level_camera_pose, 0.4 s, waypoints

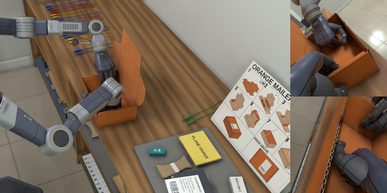R -106 1141 1176, 3 99 -15, -12 15 98, 0, tips 55 91 68, 21 42 63, 6 36 63, -10 38 58, -20 38 54. L -146 1088 1350, 2 100 -7, -37 7 93, 22, tips 16 -33 123, 21 -70 125, 4 -71 125, -12 -74 121, -27 -69 109. Base. Camera 1925, 3 65 76, 100 -4 0
R473785544503599485488515598000t500500500i500500500m500500500r500500500l500500500 L463772587502600493463507593022t500500500i500500500m500500500r500500500l500500500 B500500500

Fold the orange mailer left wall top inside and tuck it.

R473787543502598482488518598000t500500501i500499500m498507503l501500500 L463773588502600496463504593006t501485495i500511497m500505499r500503500l500502500
